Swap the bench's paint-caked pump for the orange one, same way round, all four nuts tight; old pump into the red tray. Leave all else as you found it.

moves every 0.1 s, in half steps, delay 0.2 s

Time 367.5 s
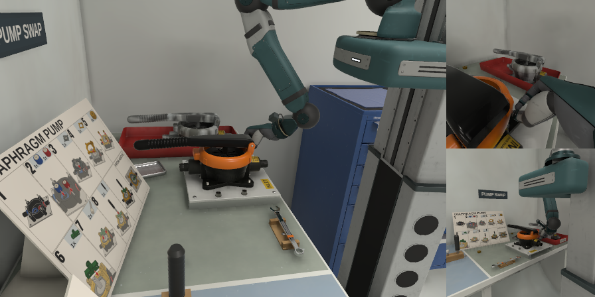C523 R519601481443579477459497591000t515539623i516556624m507544566e520488490

Rt500501501
R502486504502500498500t500492500i499507500
R504462510504500496500t500493500i499506500
R496440518504492478500t500490500i499510500
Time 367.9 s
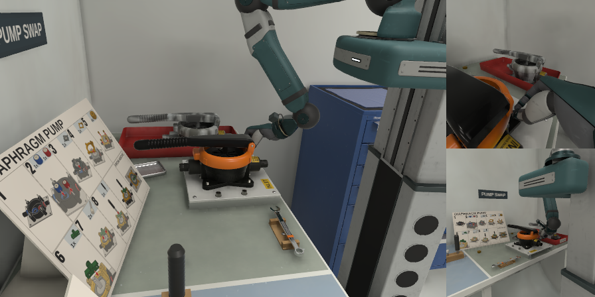C523 R519601481443579477459497591000t515539625i516554626m506543574e520488490

R482428524503480454500
R474422526503468438500
R472422524501458432500
R472424518497448430500
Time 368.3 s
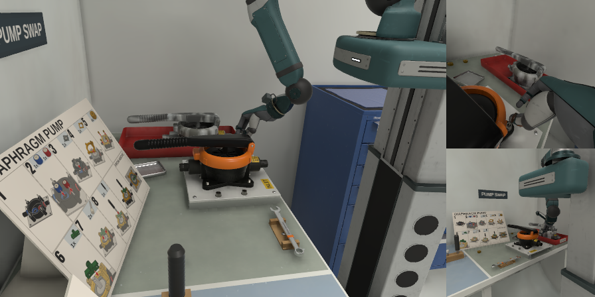C523 R518591484457587477454501589009t515530625i515563626m507543574e522467491

R476434496497434436500
R482444472499422444500
R489464444505412460500
R499478420508406476500
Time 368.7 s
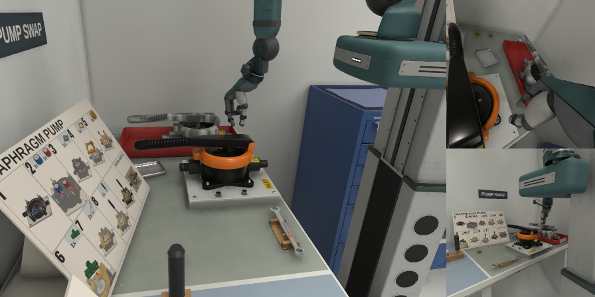C523 R515575486517595472428531562011t515528625i515565626m507543574e535431483

R506492402512404486500
R512498392512402492500
R514500388512402496500
R518502386512404498500
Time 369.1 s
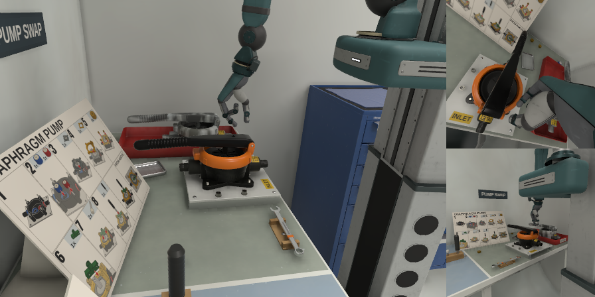C523 R516571471542591500410542509011t515528625i515565626m507543574e536424470

R520504386512404500500
R524508388512406506500
R526526394510410522500
R524548406507422538500
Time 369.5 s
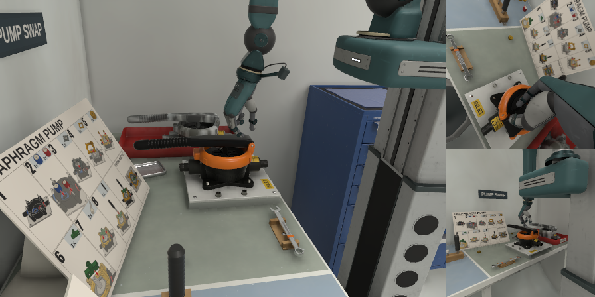C523 R519571451530589535424545453011t515528625i515565626m507543574e533424452

R519570434499448552500
R513580462491476562500
R512586482485490564500
R508592492483496564500
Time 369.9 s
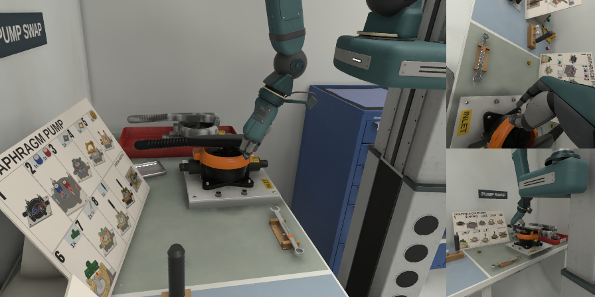C523 R522580437491589545443532425011t515528625i515565626m507543574e526435434

R506584498487498552500
R502558502493500530500
R500532504
hold
